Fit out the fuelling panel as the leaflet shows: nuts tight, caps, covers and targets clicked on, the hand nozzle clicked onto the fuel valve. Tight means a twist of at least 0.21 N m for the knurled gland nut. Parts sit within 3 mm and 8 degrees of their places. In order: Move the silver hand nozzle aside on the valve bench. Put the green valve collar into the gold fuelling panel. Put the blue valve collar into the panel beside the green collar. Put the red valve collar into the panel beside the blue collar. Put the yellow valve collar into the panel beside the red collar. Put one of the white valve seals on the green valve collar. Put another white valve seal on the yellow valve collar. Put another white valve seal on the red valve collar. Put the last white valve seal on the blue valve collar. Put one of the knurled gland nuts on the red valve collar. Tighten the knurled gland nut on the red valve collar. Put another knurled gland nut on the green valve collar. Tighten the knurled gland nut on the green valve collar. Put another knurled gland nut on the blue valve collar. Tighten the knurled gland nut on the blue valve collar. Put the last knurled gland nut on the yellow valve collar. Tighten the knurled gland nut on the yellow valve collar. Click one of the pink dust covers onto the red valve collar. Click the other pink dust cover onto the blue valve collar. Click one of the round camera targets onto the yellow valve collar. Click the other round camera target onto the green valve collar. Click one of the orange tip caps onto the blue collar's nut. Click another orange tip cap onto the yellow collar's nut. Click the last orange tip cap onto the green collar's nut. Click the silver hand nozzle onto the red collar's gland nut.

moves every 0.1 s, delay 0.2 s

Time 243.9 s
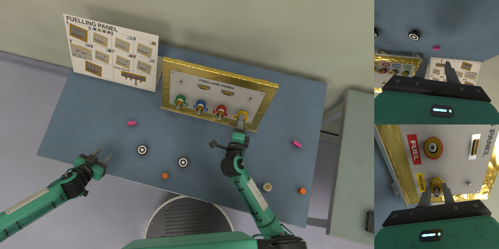C574 R556784338525530592500405531029e590796212 L418792304531571564410500543044e340708214

hold
R501500498500500500514
hold
hold
hold
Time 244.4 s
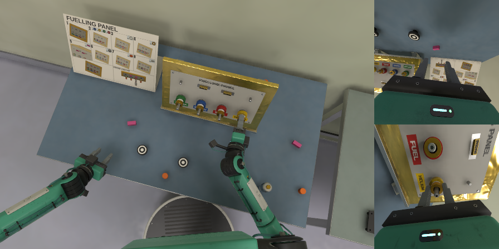C574 R556784338525530592500405531041e590796212 L418792304531571564410500543044e340708214

R500499499499499496500
R500499499494493479500e520495514
R501500499489487461500
R502500500487484452500e543484530
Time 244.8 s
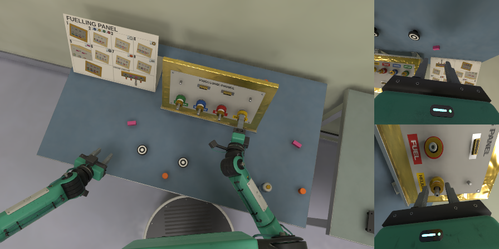C574 R556784338525530592494406533043e593795214 L418792304531571564410500543044e340709214

R502500500487483450500
R502499499487483450500e537480532
R501499499486483451500
R501499499486483451500e529479532
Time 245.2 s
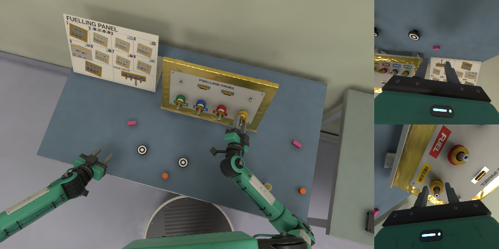C574 R556784338525530592428442538043e610788226 L418792304531571564410500543044e340709214

R501500499487483450500
R501500499487483450500e521478530
R501499500486484451500
R501499500487484451500
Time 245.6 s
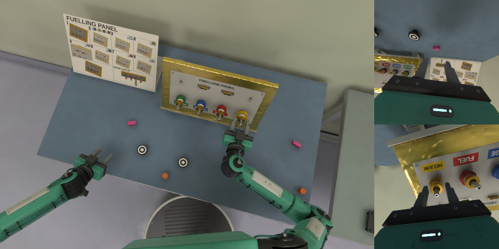C574 R556784338524530592403515521043e621779239 L418792304531571564410500543044e340709214

R500500499487483451500e514478526
R501499499486483450500
R501499499486484450500
R500499499487484451500e507480524
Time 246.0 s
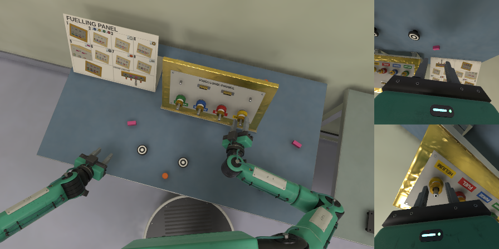C574 R556784338524530592438578491043e628770250 L418792304531571564410500543044e340709214

R500499499487483451500
R501499500486483450500
R501500500486484450500
R501499499487484450500e502481522
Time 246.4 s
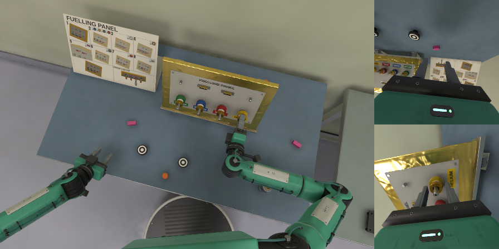C574 R555784338524530592511593466043e631761259 L418792304531571564410500543044e340708214

R500499499487483451500
R500499499486483451500
R501500499486484450500
R501499499487484450500e498480521
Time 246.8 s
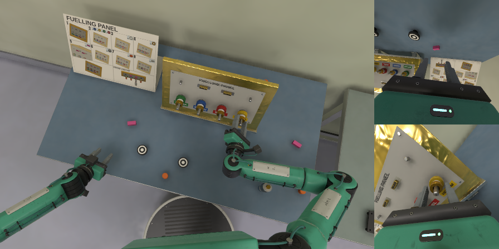C574 R555784338525530592577551463043e632753268 L418792304531571564410500543044e340708214

R501499500487484450500
R500499500486483451500
R500499499486483451500
R501499499487484450500
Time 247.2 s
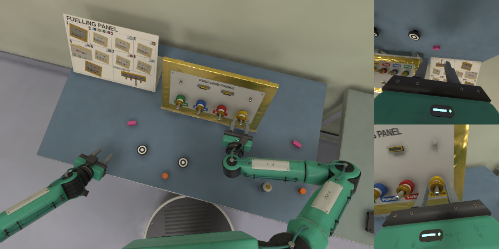C574 R555784338525530592595477481043e631745276 L418792304531571564410500543044e340708214

R501499499488485453500e494480520
R500499499492491471500
R500499499496497490500
hold
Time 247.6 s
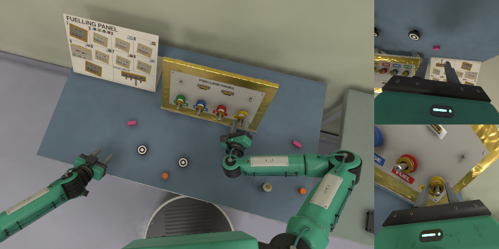C574 R555784338525529592559420510043e629738283 L418792304531571564410500543044e340709214

R501499499
R501499499500500500460
R501500499500500500460
R501500499500500500468
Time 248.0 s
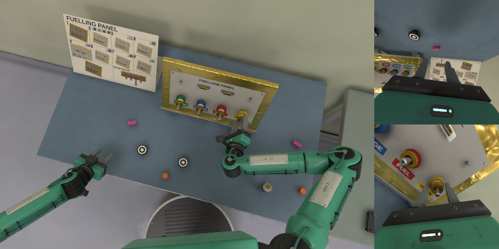C574 R555784338525530592556418512042e629738283 L418792304531571564410500543044e340709214

hold
R500501499501501504500
R500501499506507521500
R500501499511512540500
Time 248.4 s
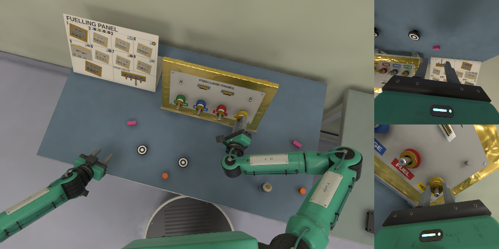C574 R555784338525530592556418511029e629738283 L418792304531571564410500543044e340709214

R500501499513515549500
R500501499513516550500
R500501499513516551500e502519482
R500501499514517551500
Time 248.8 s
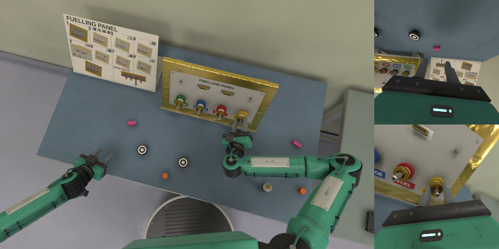C574 R555784338525530592591462487029e631746275 L418792304531571564410500543044e340709214

R500501499514517551500
R500501499513517551500e499519482
R500501499513516551500
R500501499513516551500
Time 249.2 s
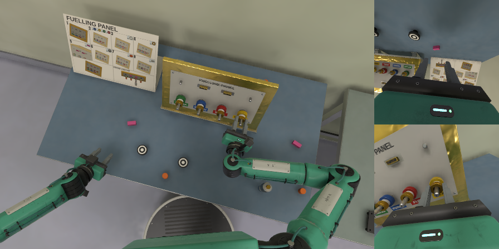C574 R556784338525530592586537465029e632754267 L418792304531571564410500543044e340709214

R499501499513517551500
R499501499514517551500e496518481
R499501499514516551500
R499501499513516551500
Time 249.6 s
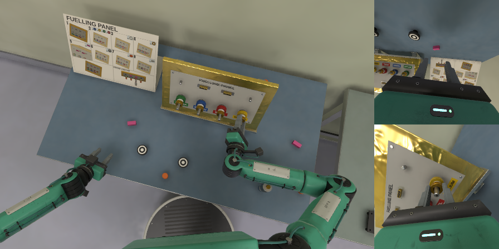C574 R556784338525530592527589463029e630762259 L418792304531571564410500543044e340708214

R500501499513516551500
R499501499513516551500e491520478
R499501499513517551500
R499501499513517551500
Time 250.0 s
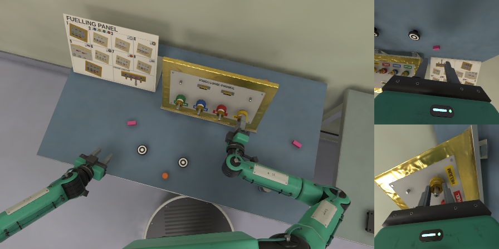C574 R556784338525530592452586485029e627770249 L418792304531571564410500543044e340708214

R499500499514516551500e486521475
R500500499514516551500
R500500499514517551500
R500500499513517551500e477521471
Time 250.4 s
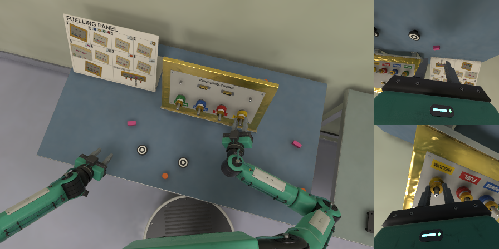C574 R556784338525530592406530516029e621779239 L418792304531571564410500543044e340709214

R500500499514517552500
R500500499513516550500e471520471
R500500499511513541500
R500500499508511532500e478512482
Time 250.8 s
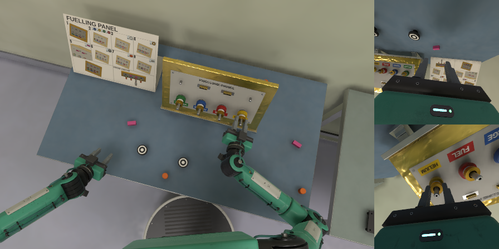C574 R556784338525530592418455536029e610788226 L418792304531571564410500543044e340708214

R500500499507509526500
R500500499506508524500
R500500499506507522500
R500500499505506519500e486506490
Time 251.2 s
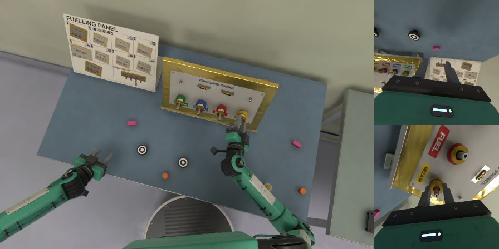C574 R556784338525530592451422539029e601792220 L418792304531571564410500543044e340708214

R501499498503504512500
hold
R502499498
hold
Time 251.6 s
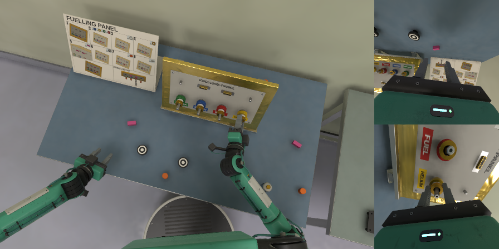C574 R556784338525530592471412537030e597794217 L418792304531571564410500543044e340708214

R502499498501501501513
hold
R502500499500500501500
hold
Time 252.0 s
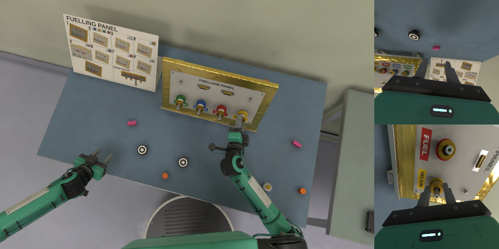C574 R556784338525530592472411536043e597794216 L418792304531571564410500543044e340708214

R500499497
R497495486499500500500
R496492474498500499500
R501494469493499498500e508497488
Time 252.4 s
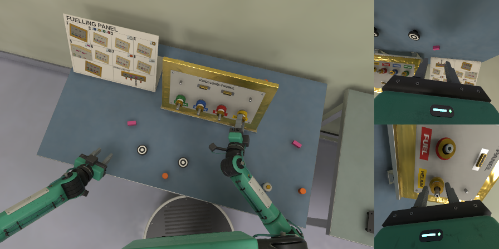C574 R556784337525530592472411537043e597794215 L418792304531571564410500543044e340708214

R510498471487497496503
R521505482484496495500
R530511493483496495503
R534514498483495496500e535483510
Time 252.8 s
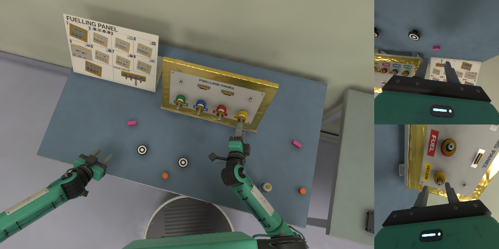C574 R557782325523541588467418547046e603792211 L418792304531571564410500543044e340709214

R534513497483494496503e538480511
R534513496483494496500e537479510
R534513496483494496503e534478509
R534512496483494497500e533476508
